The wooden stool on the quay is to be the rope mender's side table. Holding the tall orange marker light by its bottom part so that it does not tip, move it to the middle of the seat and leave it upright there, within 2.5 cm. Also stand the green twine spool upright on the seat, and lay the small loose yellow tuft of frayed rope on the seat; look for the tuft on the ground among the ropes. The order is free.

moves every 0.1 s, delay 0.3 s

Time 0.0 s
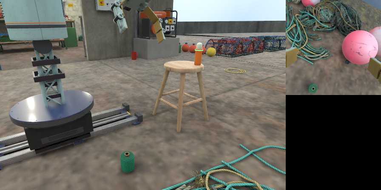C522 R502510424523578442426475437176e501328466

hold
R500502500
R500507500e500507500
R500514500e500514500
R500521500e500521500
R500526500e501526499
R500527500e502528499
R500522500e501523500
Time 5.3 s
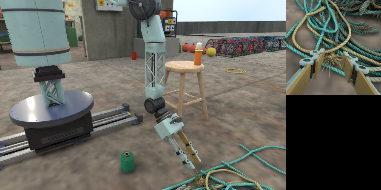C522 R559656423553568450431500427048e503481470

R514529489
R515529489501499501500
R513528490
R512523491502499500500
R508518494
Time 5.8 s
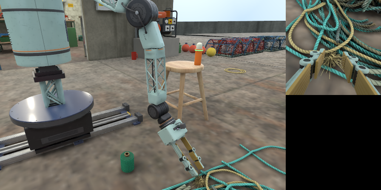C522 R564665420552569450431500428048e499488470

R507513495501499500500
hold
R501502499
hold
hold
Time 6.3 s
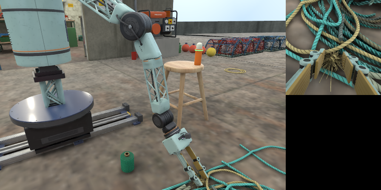C522 R569675416552571452432500427048e492502470

hold
R500500500500500500460
R500500500500500500460
R500500500500500500460
R500501500500500500460
R500500500500500500469
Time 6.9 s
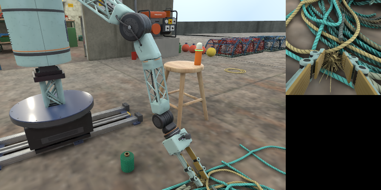C522 R569675416552571452432500427048e492502469

hold
hold
hold
hold
hold
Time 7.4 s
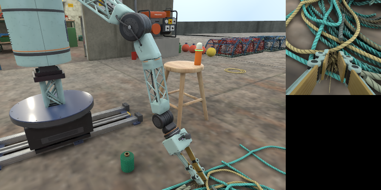C522 R569675416552571452432500427024e492502469

R499491503
R499482505
R498474507
R498473507
R498474507
R499480506
R500488504
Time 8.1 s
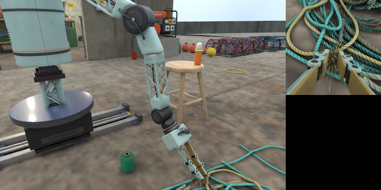C522 R568667418553570452432501426024e496495469

R501495501
hold
hold
R500489511500498500500
R501477523500497500500
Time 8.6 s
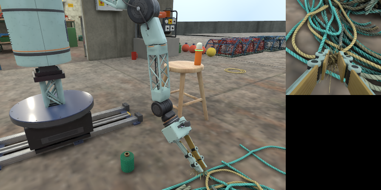C522 R568660420552571452432500427024e501484469

R501466532500496501500
R502462536500496501500
R503459539500495501500
R503459540500495501500
R503459540500494500500
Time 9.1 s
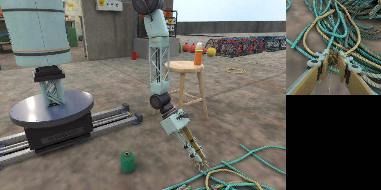C522 R567650430555570455436500423024e506475472

R503459539500495500500
R503459540500495500500
R503459540500495501500
R503459540500494501500
R503459539500494500500
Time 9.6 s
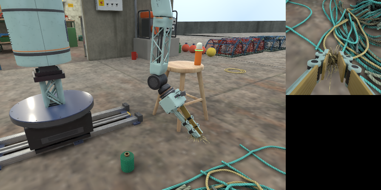C522 R568629451559570460443500418024e515453484

R503459539500495500500
R503459540500495500500
R502459540500495500500
R502459540500494500500
R502459540500494500500
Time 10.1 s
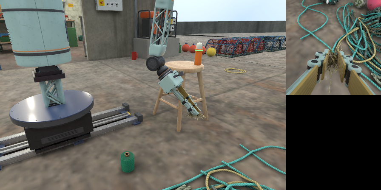C522 R569608471562571466452500413024e521432498

R503459540500494500500
R503459540501494500500
R503459540501494501500
R502458540500494501500
R502459540500494500500
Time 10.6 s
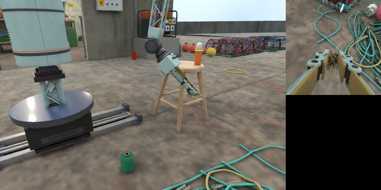C522 R569586492565570472461500408024e522411514

R503460540500494500500
R503461542500493500500
R503462544500493500500
R503465545501493500500
R503470548501493500500
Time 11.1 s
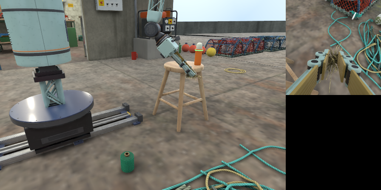C522 R570565512568571479470500404024e519390529

R503475551500493500500
R503485554500493500500
R502495555500492500500
R502508552501492499500
R502518547501493499500
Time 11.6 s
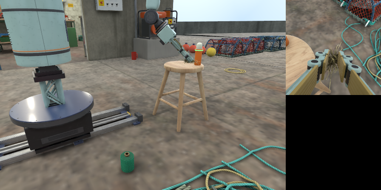C522 R571549537569571487482499402024e513372546

R502526534501495500500
R501529521501496500500
R501525510
R500519504501497500500
R500510500
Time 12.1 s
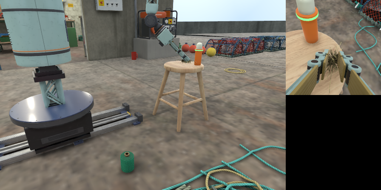C522 R572557560570571493492499400024e510377564

hold
hold
R500502500500501501526
hold
hold
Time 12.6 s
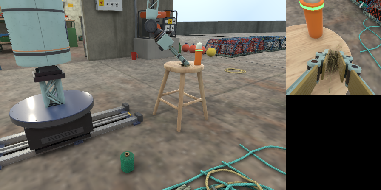C522 R572563562571570496495500400024e512385565

R500501499
hold
hold
hold
hold
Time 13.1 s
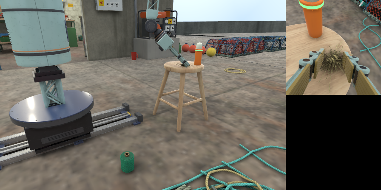C522 R572563562571571496494500400050e512385566

R497489502500499500536
R495479506500499499500
R498473516500499495500
R503478524500499492500
R508485528499499490500
R511494528499499491500
R511500524500499492500
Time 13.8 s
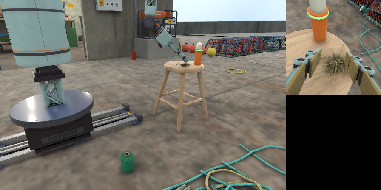C522 R571555566573568497496500400073e510380568

R509501518500499494500
R505501510500499496500
hold
hold
hold
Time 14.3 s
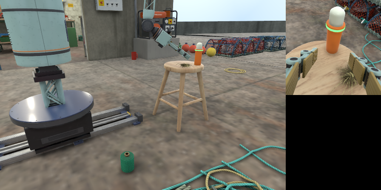C522 R575553578582558498498500400086e507386580

R511505500
R523511499
R532516498
R534515499
R531514499
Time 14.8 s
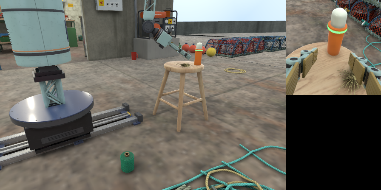C522 R578554578582557498498500400086e507387580

R527512499
R520509499
R514507499
R508503500
R503501500
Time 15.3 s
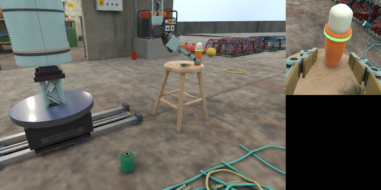C522 R594561578582557498498500400086e511395575

hold
hold
R500500500500500500460
R500500500500500500460
R500500500500500500460
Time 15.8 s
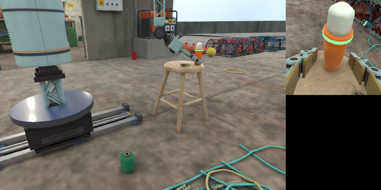C522 R597563578582557499498500400086e512397573

R500500500500500500460
R500500500500500500460
R500500500500500500460
R500500500500500500460
R500500500500500500490
R500500500500500500490
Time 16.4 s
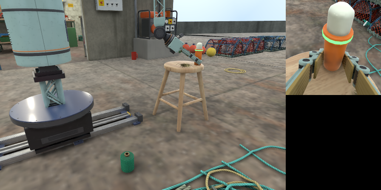C522 R597563578582557498498500400047e512397573

R500500500500500500490
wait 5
R493492502
R484486504
R471485508
R462493510
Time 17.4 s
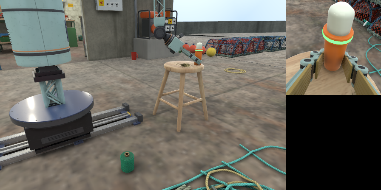C522 R596562578582557499498500400046e511396574

R460498511
R465502509
R472503507
R479503505
R489502503
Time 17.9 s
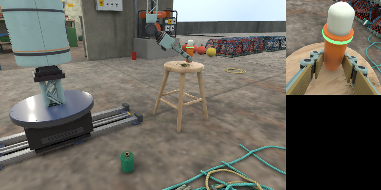C522 R578558582582557499498501400046e507391582

hold
R500500500
hold
R500500500
R500504500
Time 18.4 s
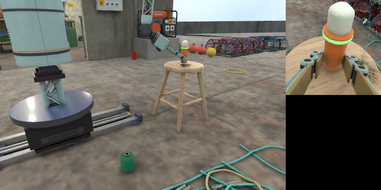C522 R573559584582557499498500400046e506392586

R500507500
R500509500
R500507500
R499504500
hold
hold
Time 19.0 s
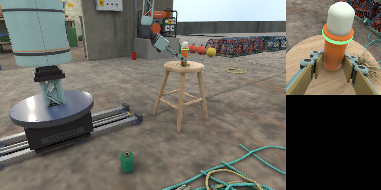C522 R573562584582557498498500400046e506395586

hold
R500501500500500500540
hold
hold
hold
hold
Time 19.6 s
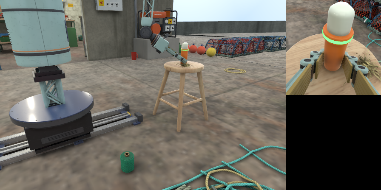C522 R572563584582557499498501400048e506396586

hold
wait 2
R486494500
R469487500
R455481500500502500500
R451482496500505500500
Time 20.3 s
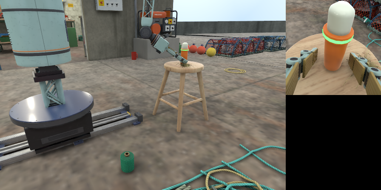C522 R573563584582557499498500400086e506396586

R451484485500507500500
R455489471499509501500
R461496460499511501500
R465501454500512500500
R467508451500513500500
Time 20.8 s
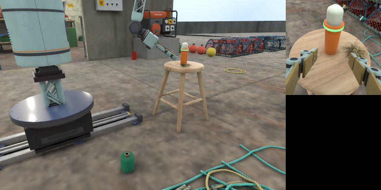C522 R551555581581558495493501400086e501389595

R469515452499513500500
R470522455499513501500
R471528456499513501500
R472532458499513501500
R473536460499512501500
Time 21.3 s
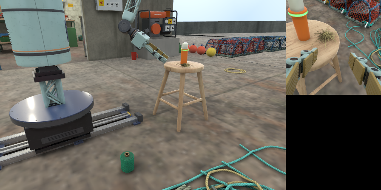C522 R533556558578559481475502403086e503395592

R474538462500512501500
R475540463500513501500
R475540464500513501500
R475540464500512501500
R476540464500512501500
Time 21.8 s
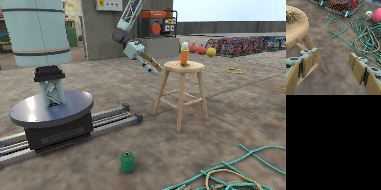C522 R520572537572561466456502410086e508416588

R476540465500512502500
R476540465500512502500
R476539464501512502500
R476539465501512502500
R476539465501512502500
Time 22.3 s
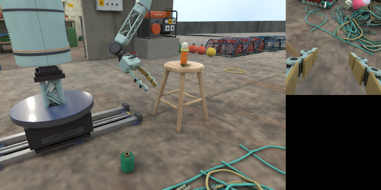C522 R507593518563561452438502421086e509439581

R476540465501512502500
R476540465501511502500
R476539466501511502500
R476539465501511502500
R476539465501512501500
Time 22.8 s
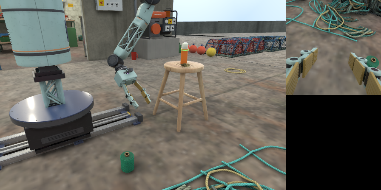C522 R494616497550563440422502438086e510463565

R476539466501512501500
R476539466501511501500
R476539466502511502500
R477536467502510502500
R480532471502509501500
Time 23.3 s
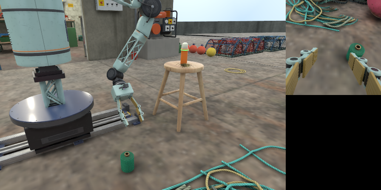C522 R483635481537563432412501453086e509478550

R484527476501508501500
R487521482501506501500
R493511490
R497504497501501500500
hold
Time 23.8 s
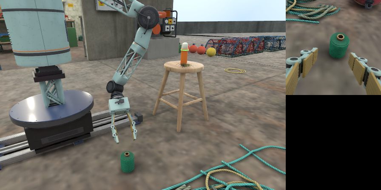C522 R472654464523565427405500470086e505494527

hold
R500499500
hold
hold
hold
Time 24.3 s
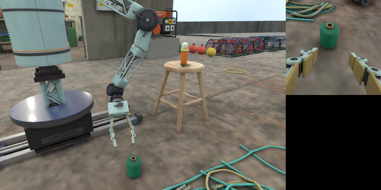C522 R471656462521565427404500472086e505494526

R509504489500500500526
R519508477
R527512466
R528514461
R523519458
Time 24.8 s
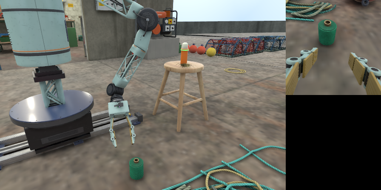C522 R473657459521565427404500472094e505494519

R516521459
R512520463
R509517468
R506514477
R504510484
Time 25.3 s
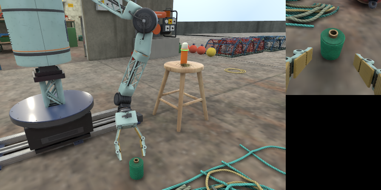C522 R484665441520565427404499473112e502497498

R503505492
hold
R500500500
hold
R501500499
